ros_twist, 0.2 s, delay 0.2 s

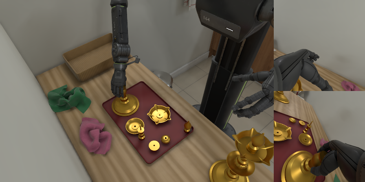R 529 -175 959, 0 0 -100, 75 66 0, 43, tips 13 12 105, 18 67 105, 3 67 106, -10 67 103, -23 69 92. L 445 295 1299, 48 -66 -58, -79 -61 4, 81, tips 13 10 103, 18 -89 104, 3 -89 105, -11 -90 102, -24 -88 86. Base. Camera 815 431 1696, -34 -57 -75, -80 59 -8

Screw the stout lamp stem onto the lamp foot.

right_twist: {linear: {x: 0.000, y: 0.002, z: -0.001}, angular: {x: 0.00, y: 0.02, z: -0.06}}
right_gripper: {position: 0.020}
right_thumb: {thumb_x: 0.000, thumb_y: -0.015, thumb_z: -0.005}
right_index: {index_x: 0.000, index_y: -0.016, index_z: 0.000}
right_middle: {middle_x: 0.000, middle_y: -0.007, middle_z: 0.000}
right_ring: {ring_x: 0.000, ring_y: -0.020, ring_z: 0.000}
right_little: {little_x: 0.000, little_y: -0.008, little_z: 0.000}
left_twist: {linear: {x: 0.000, y: 0.000, z: 0.000}, angular: {x: 0.00, y: 0.00, z: 0.00}}
left_gripper: {position: 0.081}
left_thumb: {thumb_x: 0.000, thumb_y: 0.000, thumb_z: 0.000}
left_index: {index_x: 0.000, index_y: 0.000, index_z: 0.000}
left_middle: {middle_x: 0.000, middle_y: 0.000, middle_z: 0.000}
left_ring: {ring_x: 0.000, ring_y: 0.000, ring_z: 0.000}
left_little: {little_x: 0.000, little_y: 0.000, little_z: 0.000}
cmd_vel: {linear: {x: 0.000, y: 0.000}, angular: {z: 0.00}}
